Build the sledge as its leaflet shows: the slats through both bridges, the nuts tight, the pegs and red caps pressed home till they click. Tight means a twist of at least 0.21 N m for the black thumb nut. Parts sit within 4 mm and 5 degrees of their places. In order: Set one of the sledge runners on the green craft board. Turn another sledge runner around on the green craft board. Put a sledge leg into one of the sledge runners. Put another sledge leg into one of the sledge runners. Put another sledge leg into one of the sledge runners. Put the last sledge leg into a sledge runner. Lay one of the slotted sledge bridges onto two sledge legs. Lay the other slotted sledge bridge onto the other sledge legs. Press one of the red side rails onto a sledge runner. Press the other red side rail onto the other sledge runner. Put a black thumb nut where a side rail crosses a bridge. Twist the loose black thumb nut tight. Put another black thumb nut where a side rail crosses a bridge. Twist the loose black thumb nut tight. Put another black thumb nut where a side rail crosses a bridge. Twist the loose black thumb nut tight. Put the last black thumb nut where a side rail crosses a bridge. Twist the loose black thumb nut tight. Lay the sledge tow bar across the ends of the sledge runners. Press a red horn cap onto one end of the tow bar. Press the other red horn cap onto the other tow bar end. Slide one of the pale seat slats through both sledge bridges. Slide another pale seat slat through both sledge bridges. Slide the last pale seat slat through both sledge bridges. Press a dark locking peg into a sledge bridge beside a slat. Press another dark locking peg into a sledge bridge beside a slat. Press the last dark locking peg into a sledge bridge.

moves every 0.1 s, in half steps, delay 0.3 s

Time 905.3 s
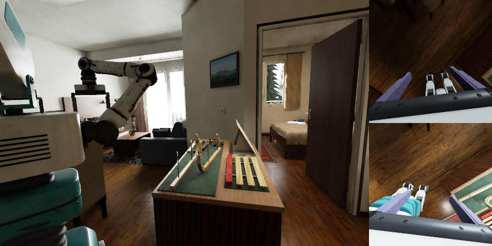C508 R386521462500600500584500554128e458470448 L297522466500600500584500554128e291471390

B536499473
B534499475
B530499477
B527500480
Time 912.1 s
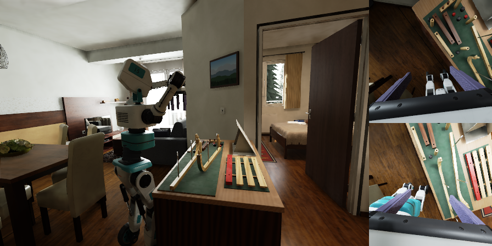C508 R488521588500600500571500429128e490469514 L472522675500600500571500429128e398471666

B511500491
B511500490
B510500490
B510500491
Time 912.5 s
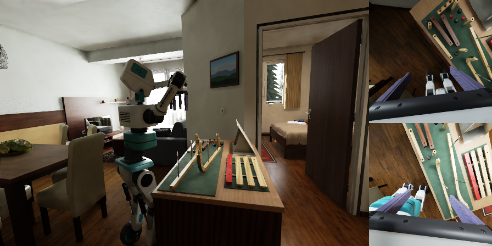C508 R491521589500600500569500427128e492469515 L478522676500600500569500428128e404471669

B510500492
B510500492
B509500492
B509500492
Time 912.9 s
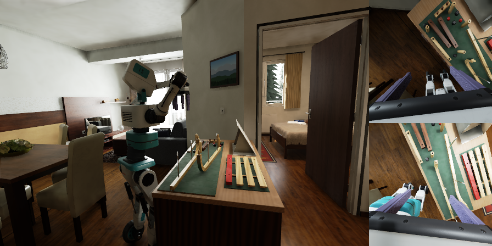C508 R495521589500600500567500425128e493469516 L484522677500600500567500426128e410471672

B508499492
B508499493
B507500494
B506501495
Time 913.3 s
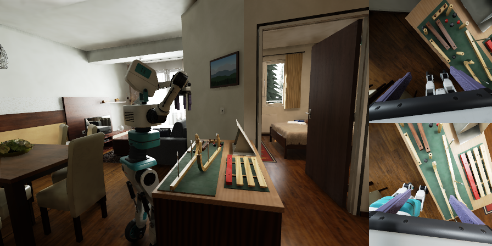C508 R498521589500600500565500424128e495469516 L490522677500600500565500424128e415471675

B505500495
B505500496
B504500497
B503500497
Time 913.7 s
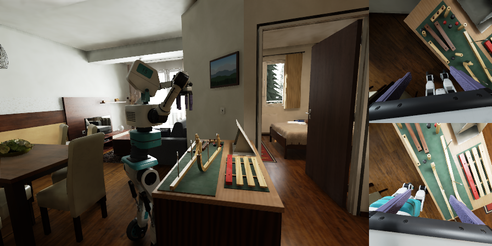C508 R500521590500600500563500422128e496469516 L494522678500600500563500423128e420471677

hold
hold
hold
hold
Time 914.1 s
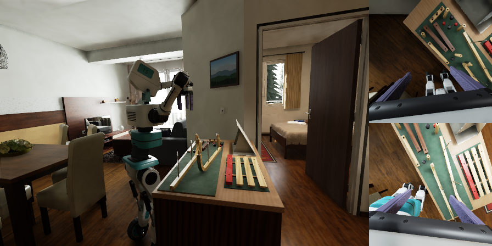C508 R502521590500600500563500422128e496469516 L496522678500600500563500422128e422471677

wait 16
B500500498
B500500493
B500500486
B500500478
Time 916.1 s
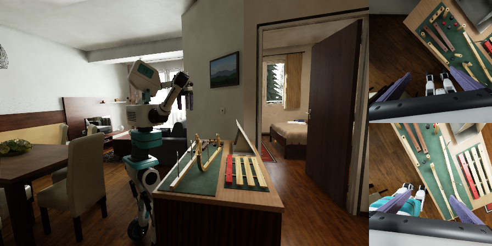C508 R501521590500600500563500422128e496469516 L496522678500600500563500422128e422471678

L501500498 B500500471
R501500498 B500500464
B500500457
B500500450
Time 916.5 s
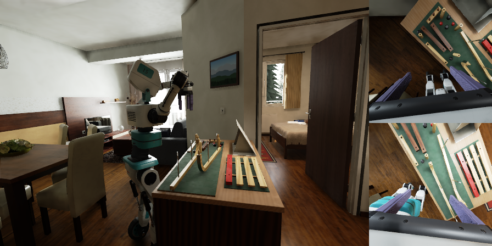C508 R501521586500600500559500419128e493469513 L499522674500600500559500420128e426471677

L501500498 B500500445
B500500440
B500500435
B500500430
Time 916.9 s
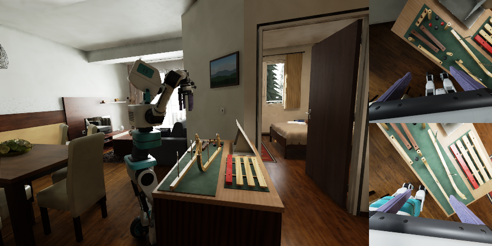C508 R500521574500600500548500412128e483470502 L510522661500600500548500413128e437471674

R499500497 B500500427
L501500498 B500500424
B500500421
B500500419
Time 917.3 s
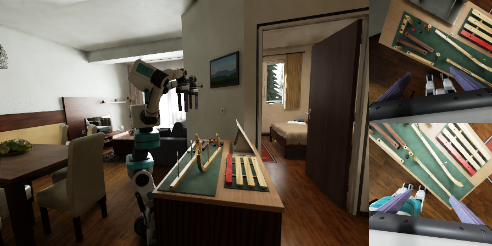C508 R494521553500600500527500404128e458470486 L523522636500600500527500404128e458471663

B500500419
B500500419
B500500419
B500500420
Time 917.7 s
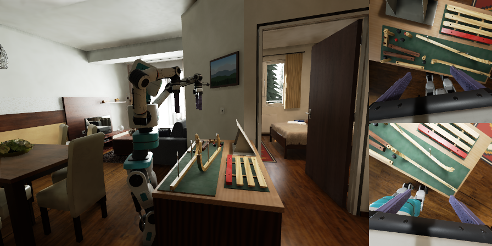C508 R483521533500600500503500400128e431470477 L532522607500600500503500400128e475471649

B500500421
B500500424
B500500427
B500500431
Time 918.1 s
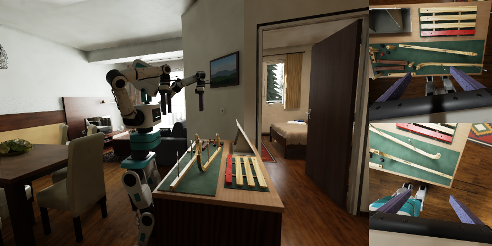C508 R467521516500600500478500402128e403470475 L532522576500600500478500402128e488471631

B500500436
B500500441
B500500446
R502500501 L502500501 B500500451
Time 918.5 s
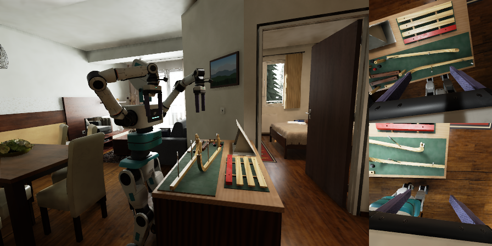C508 R451521506500600500459500409128e384470477 L527522551500600500459500409128e493471617

B500500458
L501500503 B500500465
B500500472
B500500479
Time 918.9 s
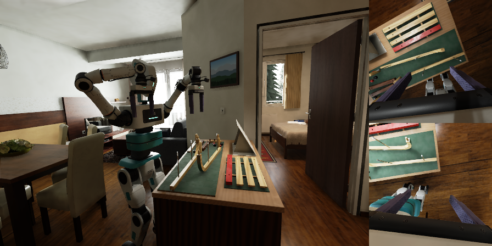C508 R437521500500600500444500417128e365470483 L519522532500600500445500417128e497471602

B500500486
R502500501 L502500501
hold
hold
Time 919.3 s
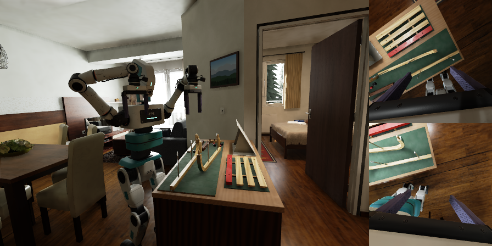C508 R429521498500600500437500422128e356470487 L514522522500600500437500422128e498471594

hold
hold
L500500500
L503504503500496500500
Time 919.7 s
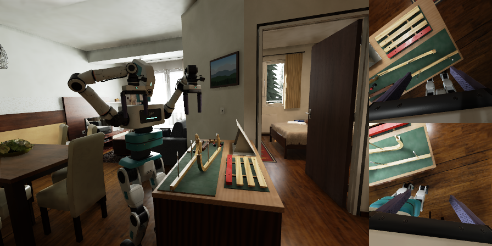C508 R428521498500600500436500423128e355470488 L513522521500600500436500423128e498471593

L510510509501488503500
L517516518503480505500e527512515
L525524527503472505500e541520524
L531532535502464507500e547524532
L533536540504458508500e549528537
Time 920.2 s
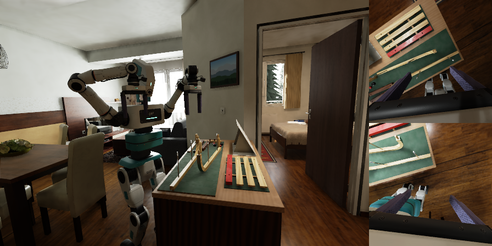C508 R428521498500600500436500423128e355469488 L515524523499600501441500419128e501472595

L537540548504452508500e557536544
L542546553504446506500e559542552
L545550556504440506500e556548556
L544550560505436504500e552552561
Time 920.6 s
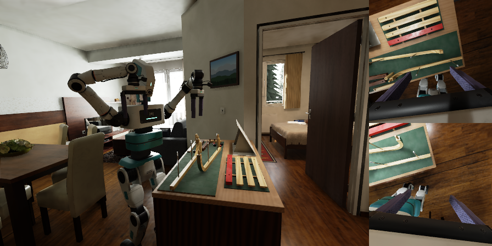C508 R428521498500600500436500423128e355470488 L520530530494600502463499407128e509476601

L545550563505434504500e548556566
L544548565504432501500e541558570
L542546566503432499500e534558572
L541542563503434499500e526556571
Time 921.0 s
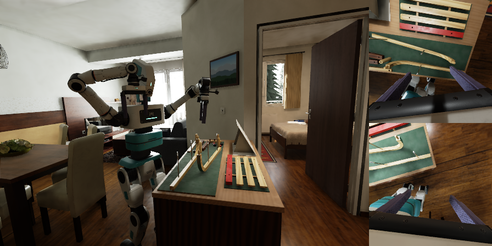C508 R428521498500600500436500423128e355470488 L530540542490599501507502400128e521486614

L539538561501436498500e517550566
L536534560501440496500e510546562
L531528554501448496500e506542554
L525524546501456496500e502534545
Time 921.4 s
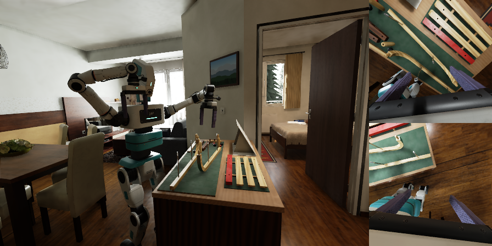C508 R428521498500600500436500423128e355469488 L540551556490599497556503417128e529499630

L519520538501462496500e499524537
L514512530501472498500e497516528
L509506518501484498500e499512516
L504504508e500506506
